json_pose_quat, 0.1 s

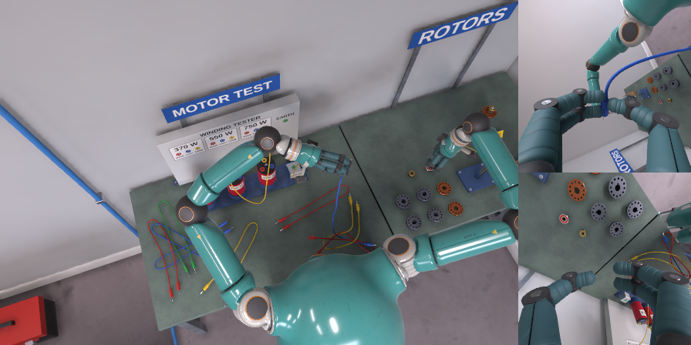R 358 -493 271, 9 20 -98, -71 70 7, 22, tips 0 -20 129, 12 19 131, -12 19 131. L 309 -121 528, -53 -79 -31, 34 14 -93, 4, tips 0 12 130, 12 -8 130, -12 -11 131. Base. Camera -92 202 1548, 42 -9 -90, -30 -95 -5
{"right": {"position": [0.358, -0.493, 0.271], "rotation": [0.080, -0.381, 0.918, 0.073], "gripper": 0.022, "thumb": [0.000, -0.020, 0.129], "index": [0.012, 0.019, 0.131], "middle": [-0.012, 0.019, 0.131]}, "left": {"position": [0.309, -0.121, 0.528], "rotation": [0.113, -0.317, -0.745, 0.575], "gripper": 0.004, "thumb": [0.000, 0.012, 0.130], "index": [0.012, -0.008, 0.130], "middle": [-0.012, -0.011, 0.131]}, "base": [0.000, 0.000, 0.000]}

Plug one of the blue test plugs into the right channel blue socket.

{"right": {"thumb": [0.000, -0.021, 0.129], "middle": [-0.012, 0.019, 0.130]}, "left": {"position": [0.317, -0.106, 0.587], "rotation": [0.158, -0.263, -0.726, 0.615], "gripper": 0.000, "thumb": [0.000, -0.003, 0.120], "index": [0.012, 0.003, 0.124], "middle": [-0.012, 0.003, 0.123]}}
